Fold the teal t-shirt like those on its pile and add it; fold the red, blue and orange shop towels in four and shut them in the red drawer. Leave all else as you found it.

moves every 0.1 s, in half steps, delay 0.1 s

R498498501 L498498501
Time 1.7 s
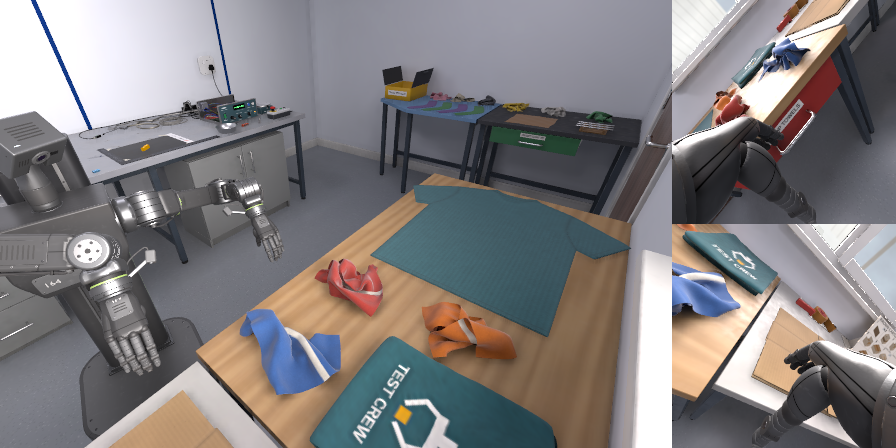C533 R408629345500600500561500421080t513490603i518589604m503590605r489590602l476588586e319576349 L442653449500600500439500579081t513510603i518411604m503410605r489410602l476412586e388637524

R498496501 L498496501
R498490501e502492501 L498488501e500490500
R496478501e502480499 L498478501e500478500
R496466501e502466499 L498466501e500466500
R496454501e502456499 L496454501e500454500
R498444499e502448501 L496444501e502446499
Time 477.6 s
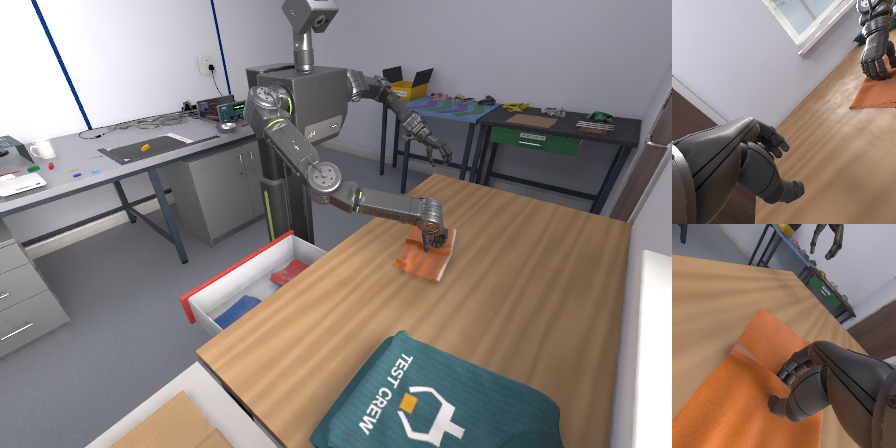C533 R572655452500600500555500583018t513527603i518557604m503559605r489558602l477559592e491593445 L600622545524593472440537571040t512487604i518434605m503435605r489434602l477433592e548568640

Rt500501500i500498500r500496500l500497500
Rt499496502m500500501r500498500
Rt499493502i500502501m500501501r500501500l500501500
Rt499492502i500504501m500502501r500501500l500501500
Rt500501500i500500501m500500501r500498500l500498500
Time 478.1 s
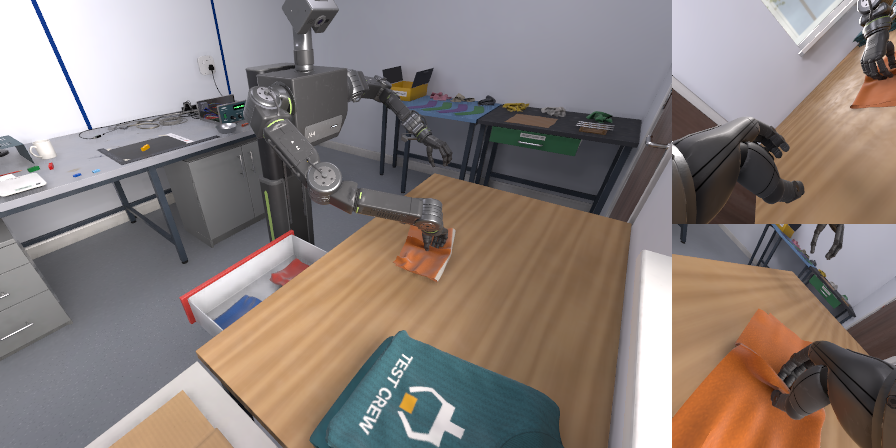C533 R572655452500600500555500583014t513529603i518554604m503557604r489555602l477557592e491593445 L600622545524593472440537571040t512487604i518434605m503435605r489434602l477433592e548568640

Rt501510498i500496500m500498500
Rt501514496i500494499m500497500
Rt501514495i500493498m500496499r500498500l500498500
Rt501511496i500492498m500496499r500498500l500498500
Rt501508497r500498500l500498500
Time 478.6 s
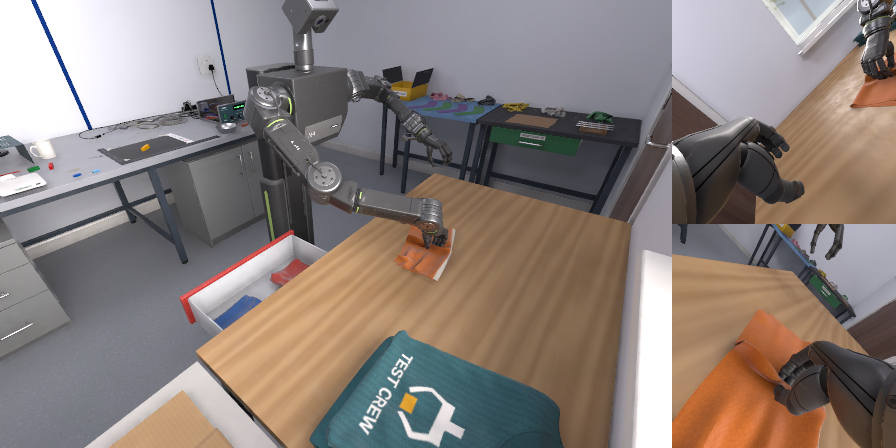C533 R572655452500600500555500583002t514538600i518552604m503554604r489552602l477553592e491593445 L600622545524593472440537571040t512487604i518434605m503435605r489434602l477433592e548568640

Rt501508497i499492498m500497499r500498500l500498500
Rm500496499r500498500
Rt501509496i499492497
Ri500491497r500498500l500499500
hold
Rm500497499l500499500
hold
Rt501510496m500496499l500499500
hold
Rr500499500
Ri499490497r500498500l500499500
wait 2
Rt501511496
hold
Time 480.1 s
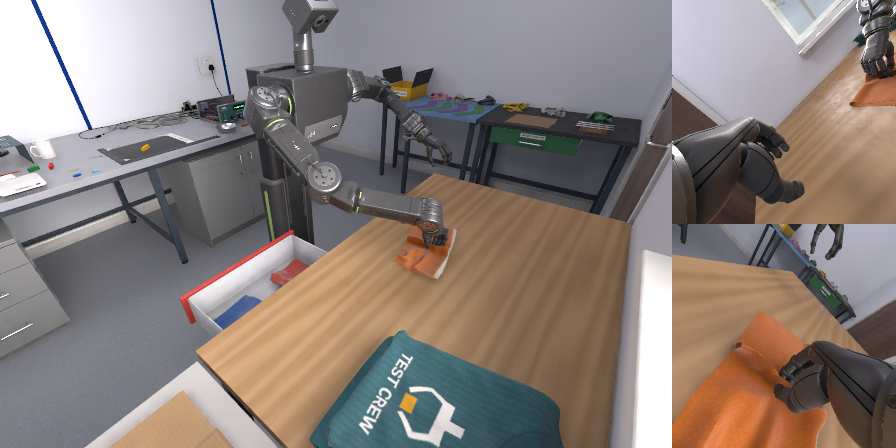C533 R572655452500600500555500583000t514538601i517551605m503551604r489548603l476549592e491593445 L600622545524593472440537571040t512487604i518434605m503435605r489434602l477433592e548568640

R497494500t501511495m500496498
R497480500i500489496r500498499l500499500
R497466500t501511495m501495498
R496456501
R496454501
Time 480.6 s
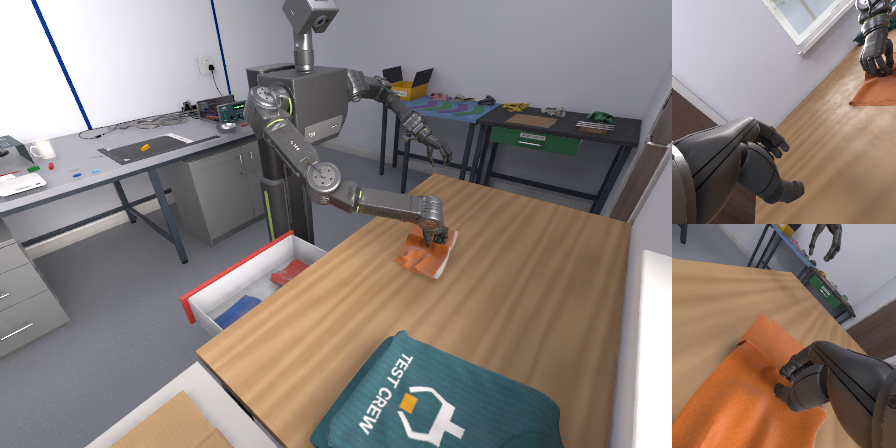C533 R572652452500600500555500583000t514539601i518552605m503551604r489547602l476548592e490593443 L601622545524593472440537571040t512487604i518434605m503435605r489434602l477433592e548568640

R496452501
R497454500 L497498500
R497454500
R497454500
R496454501
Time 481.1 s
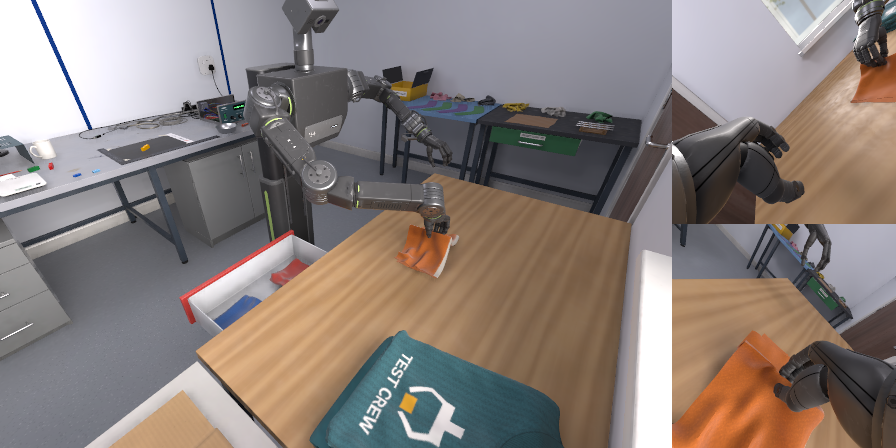C533 R572643453500600500555500583000t514539601i518552605m504551604r489546602l476548592e488590440 L600622545524593472440537571040t512487604i518434605m503435605r489434602l477433592e548568640

R495454504
R495454507e496474483
R492454509e496472480
R490456510
R489456514
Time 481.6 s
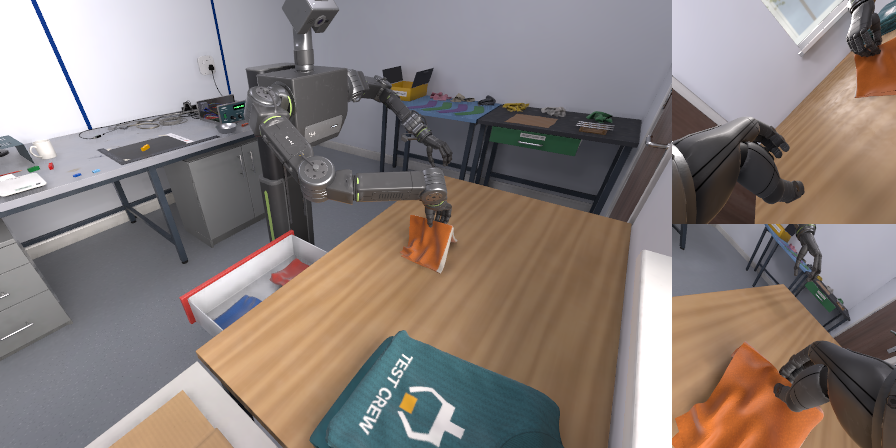C533 R571632454500600500555500583000t514539601i518552605m504551604r489546602l476548592e486585435 L600622545524593472440537571040t512487604i518434605m503435605r489434602l477433592e548568640

R490456516
R488454520502502499500e490476482
R486454524506502498500e485474479
R481454531509504495500
R476456540511506494500
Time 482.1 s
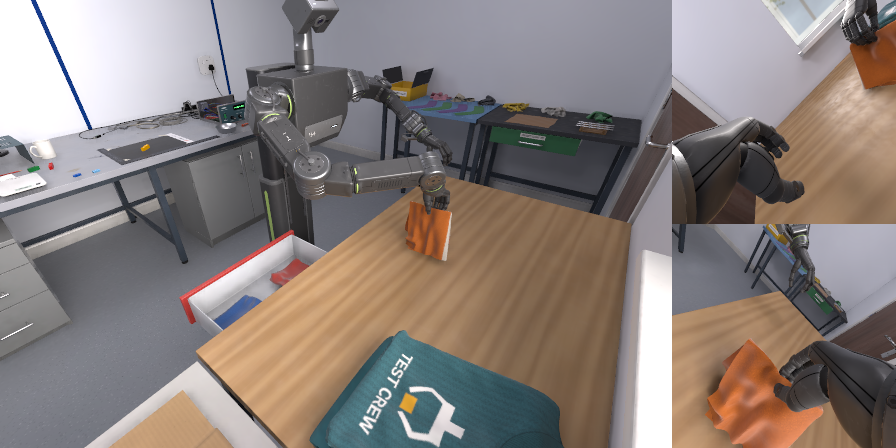C533 R569623458501600501556499583000t514539601i518552605m504551604r489546602l476548592e484580431 L600622545524593472440537571040t512487604i518434605m503435605r489434602l477433592e548568640

R472456551511506494500
R468456562511506494500
R466456569511506494500
R464456573512506493500
R468462562
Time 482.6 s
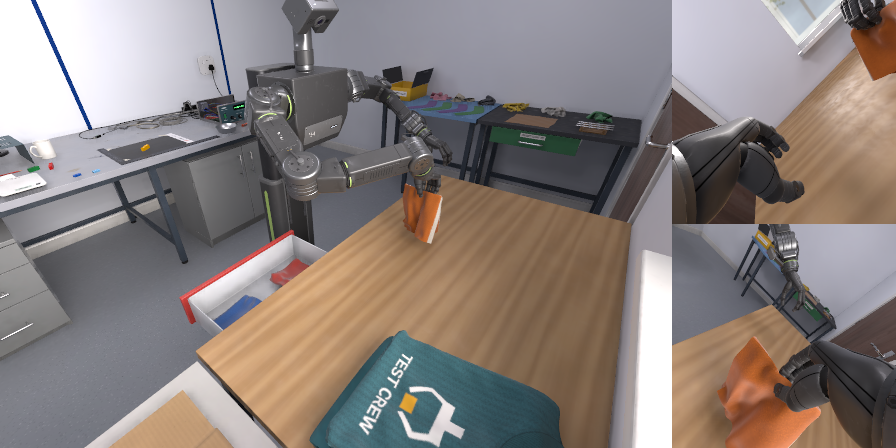C533 R564615468505600507559491580000t514539601i518552605m504551604r489546602l476548592e479580428 L600622545524593472440537571040t512487604i518434605m503435605r489434602l477433592e548568640

R478476539
R488490517503500497500
hold
hold
R497498500
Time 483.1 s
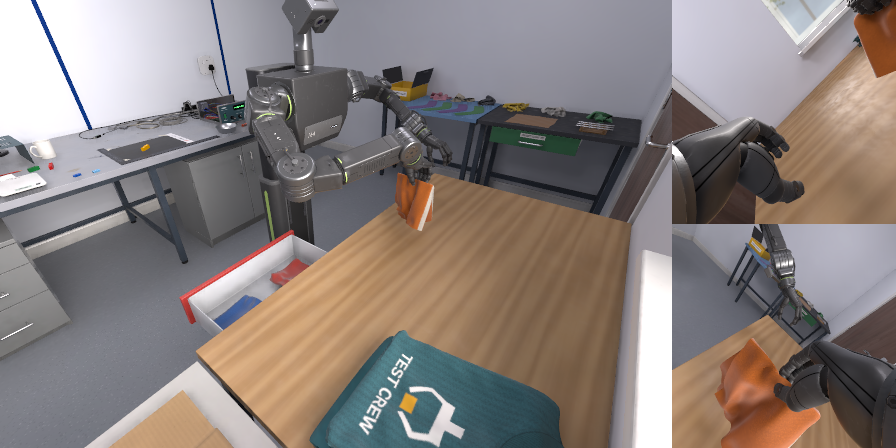C533 R561610477509599511561486578000t514539601i518552605m504551604r489546602l476548592e476580427 L600622545524593472440537571040t512487604i518434605m503435605r489434602l477433592e548568640

hold
hold
hold
hold
hold
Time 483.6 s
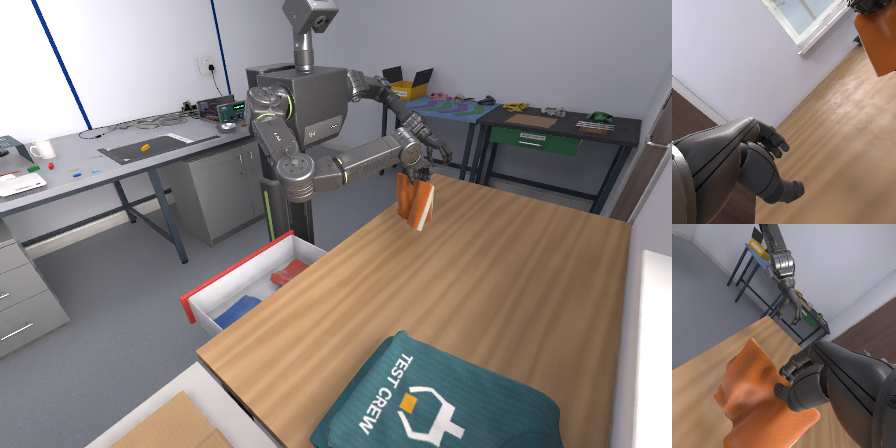C533 R561610477509599511560486578000t514539601i518552605m504551604r489546602l476548592e476580427 L600622545524593472440537571040t512487604i518434605m503435605r489434602l477433592e548568640

hold
hold
hold
hold
hold
